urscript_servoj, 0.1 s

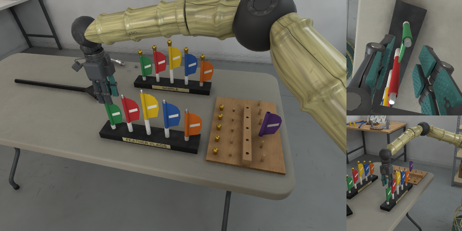R joints 115 3 55 58 129 79 -6, 918 75 941, -1 -1 -100, 75 -66 0, 38. Torso joints 496. Camera 235 129 1394, 68 -31 -66, -45 -89 -5
servoj([2.0084, 0.0575, 0.9592, 1.0106, 2.2573, 1.3872, -0.1045])
rq_move(169)
set_torso([0.496])

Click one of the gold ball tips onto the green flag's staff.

servoj([2.0652, 0.0779, 0.9739, 1.0260, 2.2782, 1.4363, -0.1082])
